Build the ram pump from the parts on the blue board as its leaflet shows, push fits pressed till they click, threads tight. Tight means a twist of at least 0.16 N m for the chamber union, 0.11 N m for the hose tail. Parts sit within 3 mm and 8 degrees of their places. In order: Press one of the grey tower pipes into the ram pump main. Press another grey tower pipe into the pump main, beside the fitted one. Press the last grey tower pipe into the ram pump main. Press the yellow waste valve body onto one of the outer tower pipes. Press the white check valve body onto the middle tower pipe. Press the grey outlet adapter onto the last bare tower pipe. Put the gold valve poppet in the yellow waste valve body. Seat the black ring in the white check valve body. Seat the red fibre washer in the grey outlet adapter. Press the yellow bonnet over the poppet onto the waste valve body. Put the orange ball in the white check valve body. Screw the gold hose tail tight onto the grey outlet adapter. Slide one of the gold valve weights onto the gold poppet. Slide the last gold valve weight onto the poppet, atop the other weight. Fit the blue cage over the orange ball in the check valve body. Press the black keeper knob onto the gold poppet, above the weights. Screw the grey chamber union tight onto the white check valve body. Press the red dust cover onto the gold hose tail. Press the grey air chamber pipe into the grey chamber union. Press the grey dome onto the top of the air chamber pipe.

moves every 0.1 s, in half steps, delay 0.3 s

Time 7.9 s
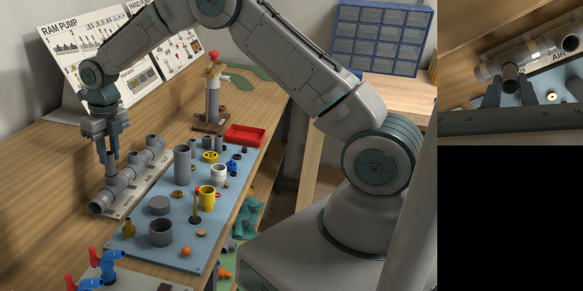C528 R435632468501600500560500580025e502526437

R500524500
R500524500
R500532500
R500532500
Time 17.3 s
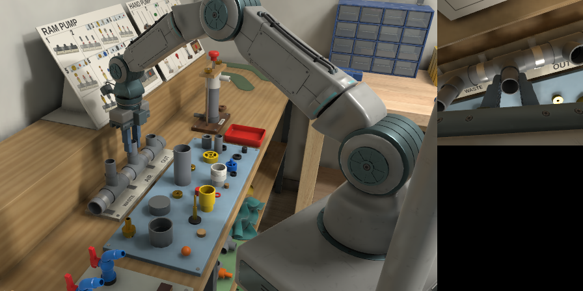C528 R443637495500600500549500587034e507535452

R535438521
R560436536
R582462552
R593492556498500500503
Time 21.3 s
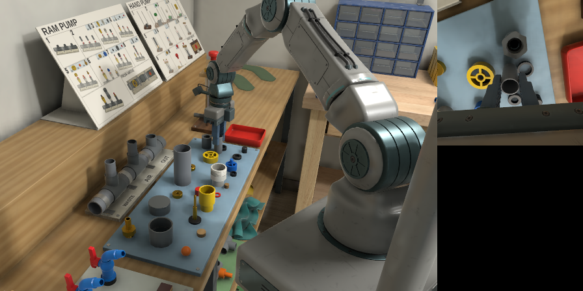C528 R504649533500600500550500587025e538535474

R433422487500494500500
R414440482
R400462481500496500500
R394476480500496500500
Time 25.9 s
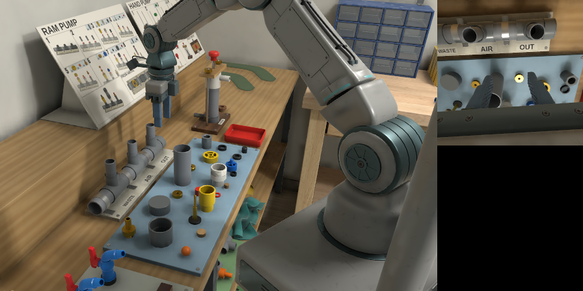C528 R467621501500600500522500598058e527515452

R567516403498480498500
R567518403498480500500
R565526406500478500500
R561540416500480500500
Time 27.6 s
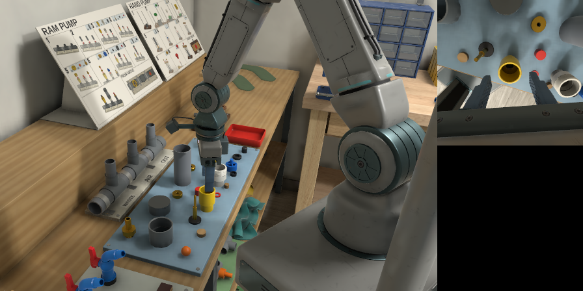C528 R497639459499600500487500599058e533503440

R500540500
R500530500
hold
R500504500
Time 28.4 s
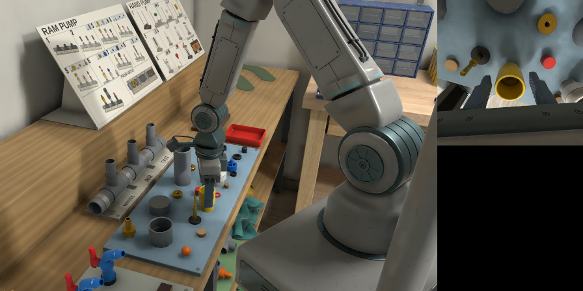C528 R497651459499600500487500599058e526510445

R500500500500500500490
R500500500500500500490
R500500500500500500490
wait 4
R500476500
R496448499500502500500
R487418502500504500500
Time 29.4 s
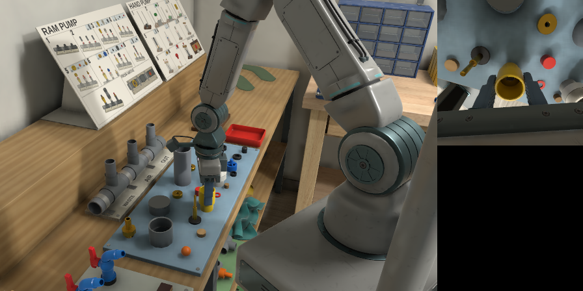C528 R497651459500600500487500599041e526510445

R473402503498506500500
R451402509498506500500
R431412511500508500500
R408436513500508498500
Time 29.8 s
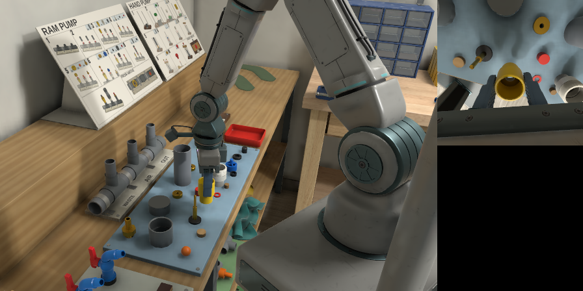C528 R495640459499600500489500599041e534502439

R395454515500508498500
R389472518500508500500
R386480519500508502500
R384486519500506502500
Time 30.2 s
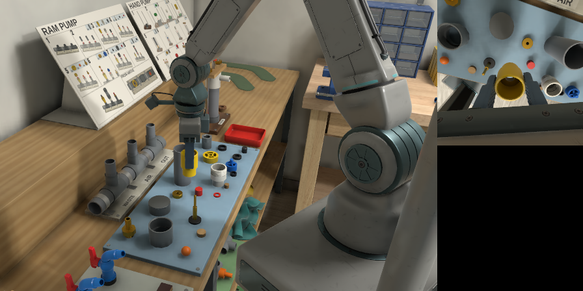C528 R480624461500600500494500600041e532500435

R384488519500506500500
R387488517500508500500
R393488516502508502500
R412490514502506502500
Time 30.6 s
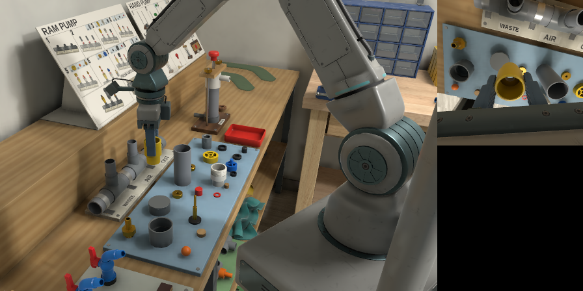C528 R457620465500600499499501600041e520509438

R437492508
R469496504
R489498502
hold
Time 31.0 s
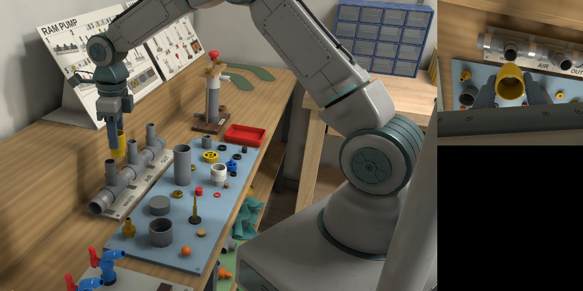C528 R437617467500600500504500600041e510519439

hold
hold
R502516500
R504534501
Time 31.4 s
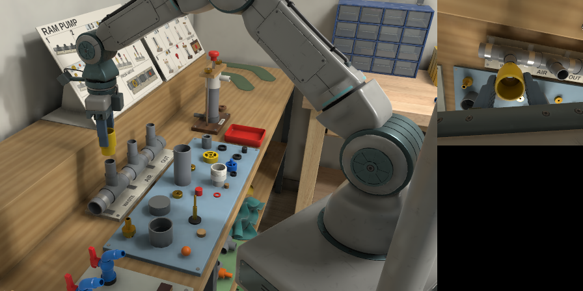C528 R434617468500600500504500600041e509520439

R504542501
R502536500
R500532500
R502530500
R502530500
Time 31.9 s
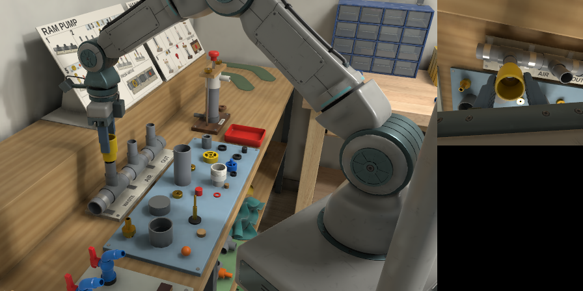C528 R435623468500600500504500600041e507523440

R502528500
R502530500
R502538500
R502540500
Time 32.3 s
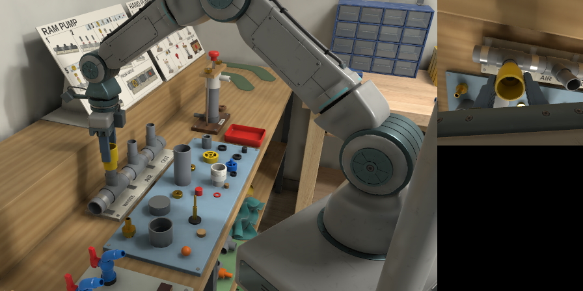C528 R435629468499600500504500600041e506525441

hold
hold
R502522500
R502506500
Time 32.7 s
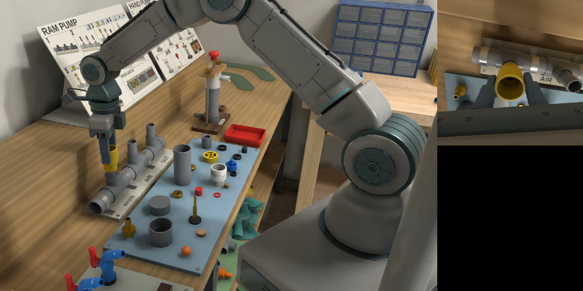C528 R435629468499600500504500600041e506525441

R504498499
R504494499
R504492501
hold
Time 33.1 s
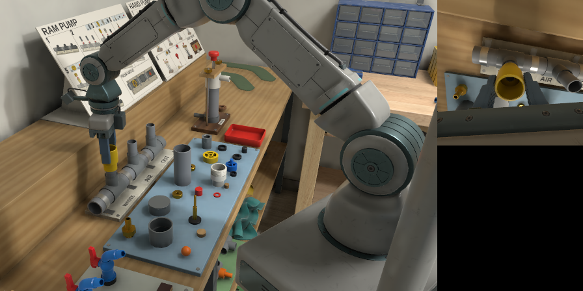C528 R435629468499600500504500600041e506525441

hold
R502492500498502498515
R504488501
R506470501
R510456502
R531442508
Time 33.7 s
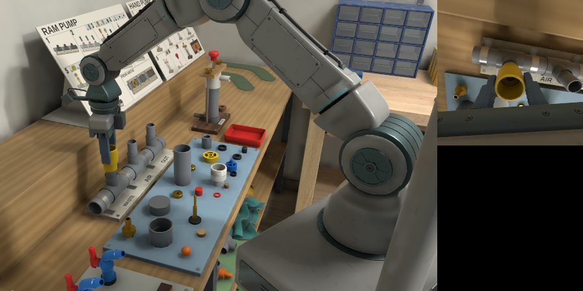C528 R435629468500600500504500600055e506524441

R558438515
R583458522
R597488526500500500504
R602518530
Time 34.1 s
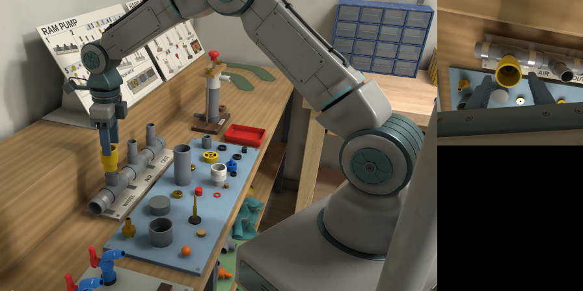C528 R439619469500600499505501600056e513517440

R602528530
R603534528
R601534527
R600536529
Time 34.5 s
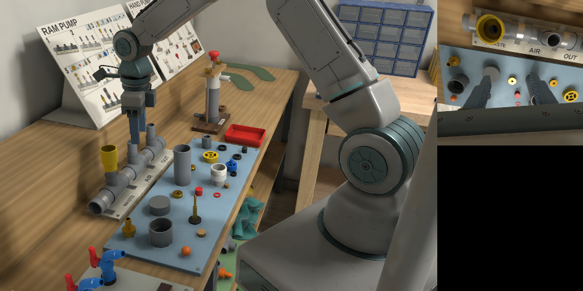C528 R458618475500600500505500600060e524509442

R600536529
R600538529
R599538527
R593544526
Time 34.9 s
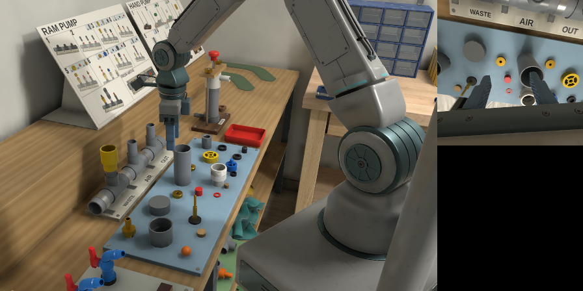C528 R478625481500600500505501600060e533506445

R583548524
R560548517
R535542509
R512526502
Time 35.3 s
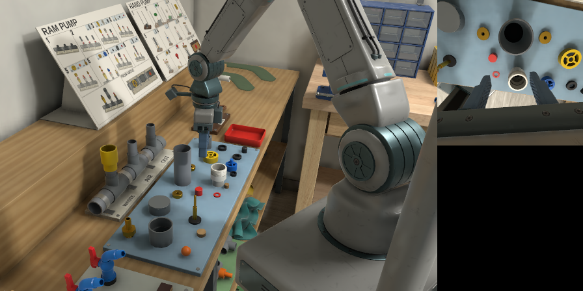C528 R498633486500600499505501600060e540506450

hold
R500500500
hold
hold
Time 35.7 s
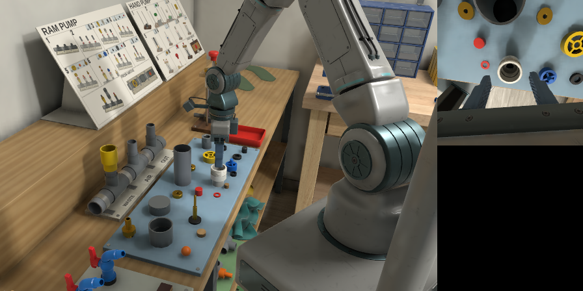C528 R504640488500600499505501600060e541509454

R500516500
R500534500
R498548500
R498548500
R500540500
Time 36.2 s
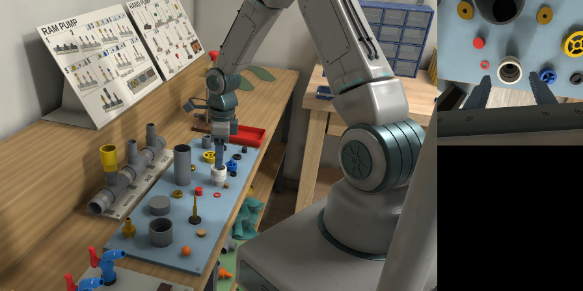C528 R504642488500600499505501600060e539510455

R500530500
R500516500
hold
hold
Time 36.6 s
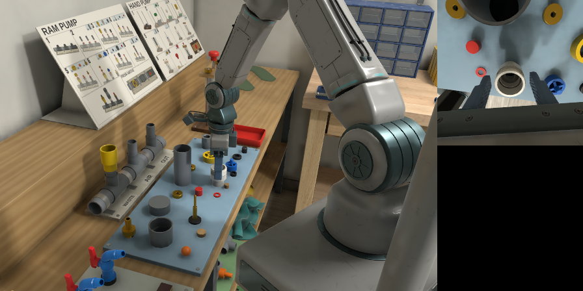C528 R504651488500600499505501600060e536516459

R502500500500500500460
R500500500500500500460
R500500500500500500460
R500500500500500500490
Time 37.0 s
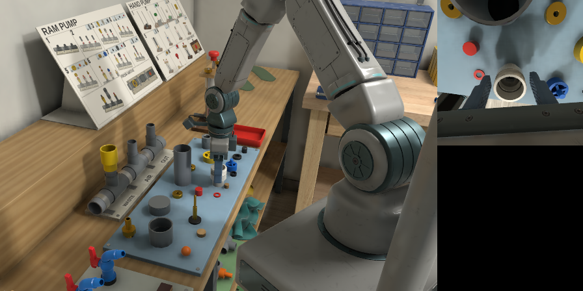C528 R504652488500600500505500600048e536516459

R500500500500500500490
R500500500500500500490
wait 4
R500478500
R500452500
R498420500
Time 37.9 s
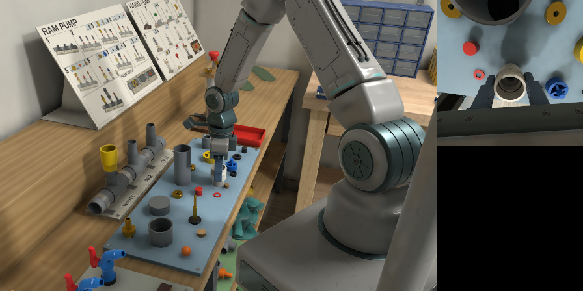C528 R504652488500600500505500600044e536516459

R492404500500502500500
R479396502500504500500
R467398504
R448408506498504498500
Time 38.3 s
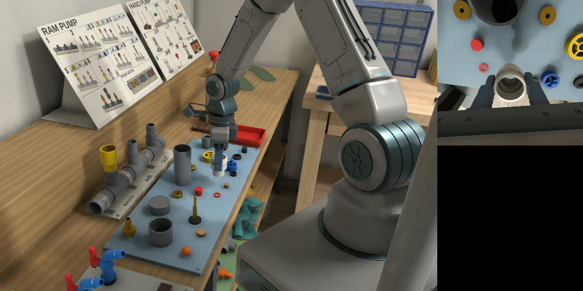C528 R504639488500600500505500600044e541508453

R429422509498504500500
R408448511500504500500
R398470513500504500500
R391490514500504500500
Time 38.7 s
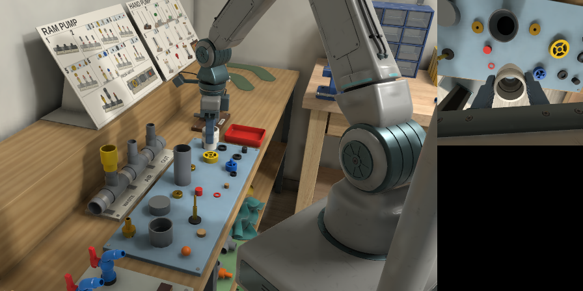C528 R494620489500600499508501600044e542502445

R391500516500504500500
R391506516502504500500
R391506514502504502500
R391506514500504502500
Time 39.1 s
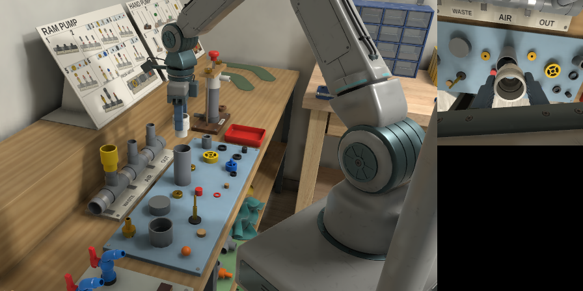C528 R472616492501600499511501599044e531509447

R400504514500504502500
R419504511500504500500
R444502508
R471500503
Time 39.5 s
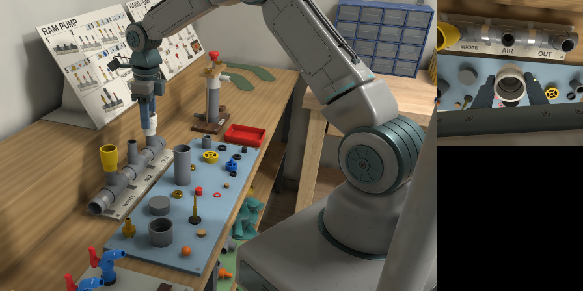C528 R451617494500600499514501599044e518521451

R491500502
hold
hold
R502514500
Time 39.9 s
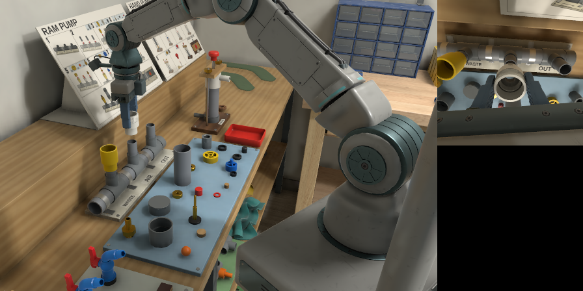C528 R443618495500600499515501599044e512527451

R502528500
R502536500
R500534500
R500530498
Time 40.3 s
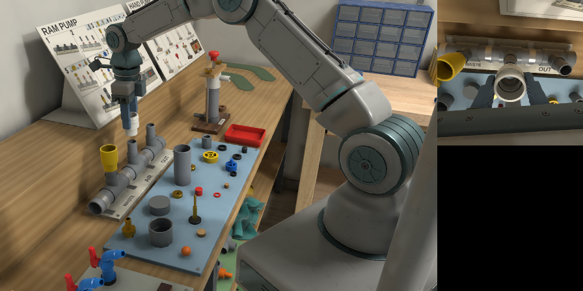C528 R443620495500600499515501599044e512528452

R502528498
R502526500
R502524500
R502524500500500500500
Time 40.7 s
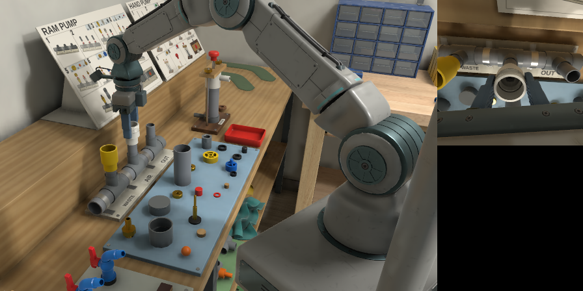C528 R443627495500600499515501599044e511530453

R502524500
R502530500
R502538500
R502538500
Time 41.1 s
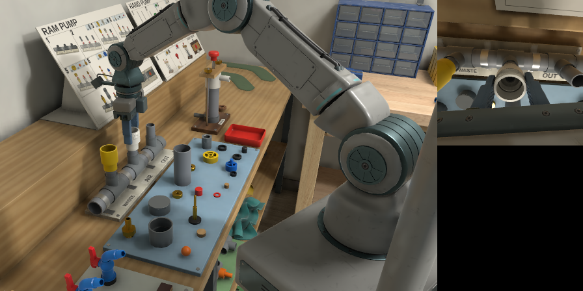C528 R443630495499600500515500599044e510532453

R502538500
hold
hold
R502522500
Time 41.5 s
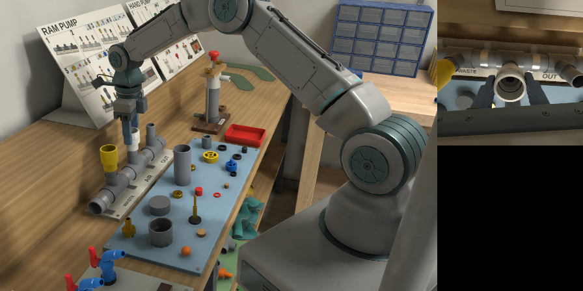C528 R443630495499600500515500599044e510533454

R502506500
R502498500
R502494500
R502492500
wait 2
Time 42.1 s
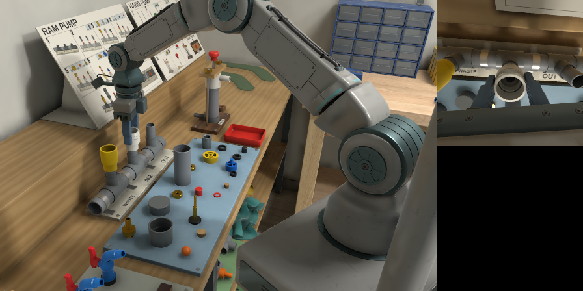C528 R443630495499600500515500599044e511532453

R502492500498500498515
R502488500
R502476498498502498500
R504458501500504500500
R516430511500506500500
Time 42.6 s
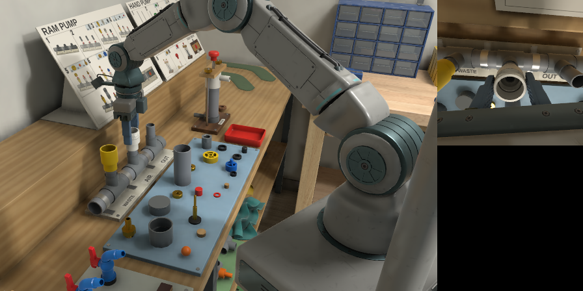C528 R443629496500600500515500599059e511531453

R532420526500510500497
R552444547500512500500
R570482562500510500497
R578520570500510500500
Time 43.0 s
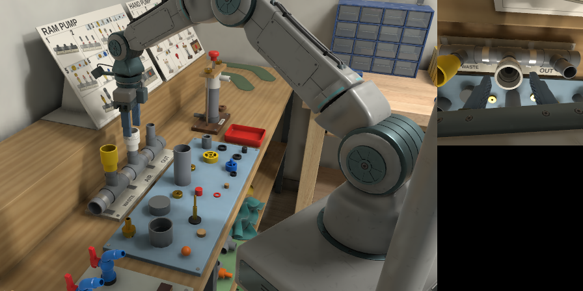C528 R445619497500600500518500598059e514526452

R576542569498510500500
R573554565498510498500
R571554564500510500500
R573554565502512500500
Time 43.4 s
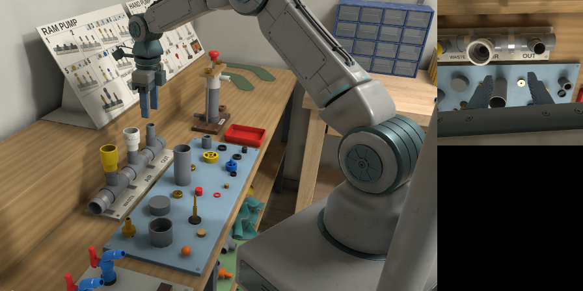C528 R459616509500600500525500597053e522525458

R575556565500512500497
R573556565500510500500
R571556564500510500500
R570554562500510500500
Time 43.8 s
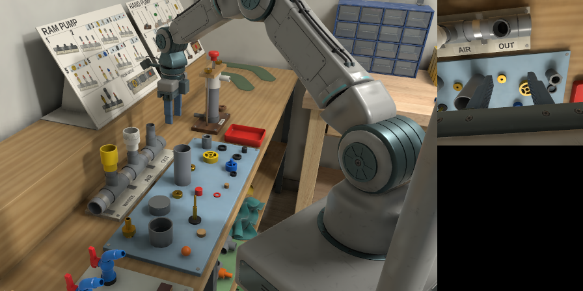C528 R473627523500600499533501594052e527530466

R566552559500510500500
R554542549502508500500
R538528534
R519512516500502500500
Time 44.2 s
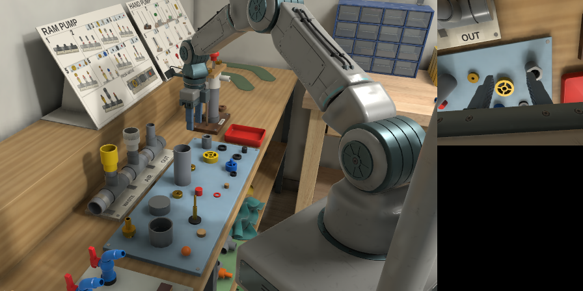C528 R488639536500600499539501592050e533539474

R507504507
hold
hold
hold
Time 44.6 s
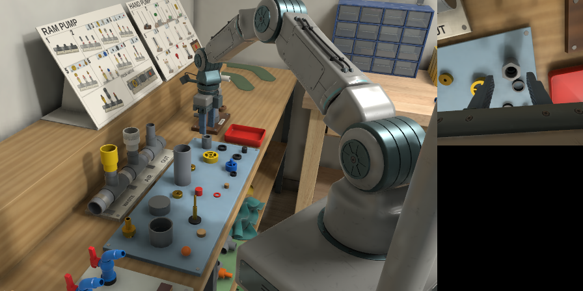C528 R494644542500600499542501591050e535542477

hold
hold
R498500498
hold
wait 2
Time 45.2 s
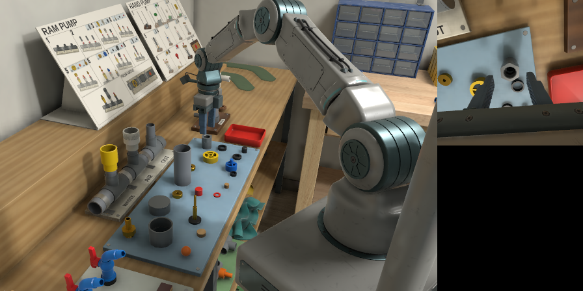C528 R494644542500600499542501591050e535542477

R500520500500502500500
R500540500
R500548500500502500500
R500536502
R502520500
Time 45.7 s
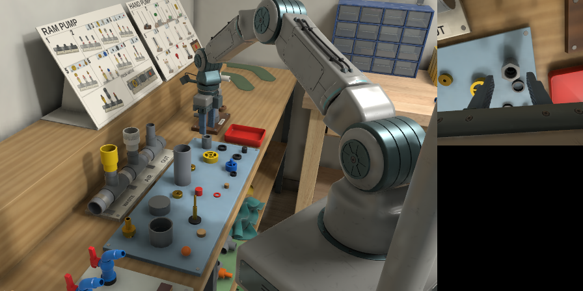C528 R494646542500600499543501590050e534545477

hold
hold
R500500500500500500460
R500500500500500500460
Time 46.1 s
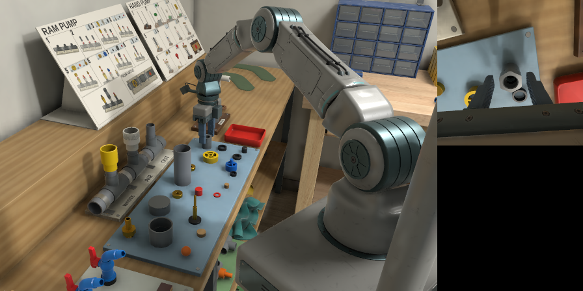C528 R494653542500600499543501590050e534548478

R500500500500500500460
hold
hold
hold
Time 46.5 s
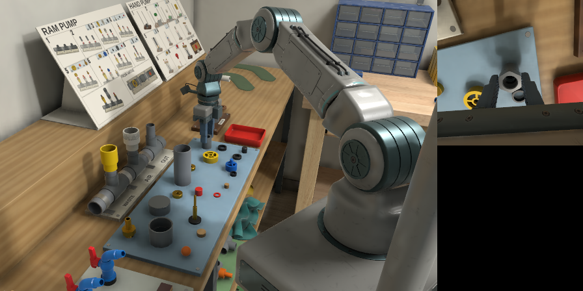C528 R494653542500600499543501590034e534548478

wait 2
R498480500500502500500
R493458497500504500500
R474436489500510500500
R453428479500516498500
R436428472500518498500
R427432466500520500500
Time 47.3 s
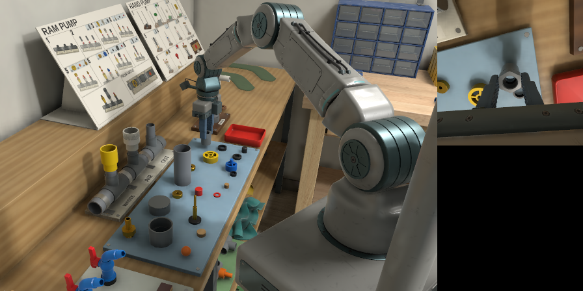C528 R492646541500600499546501589034e533543476

R421438465500520500500
R417444464500520500500
R416448462500520500500
R418448462500520500500
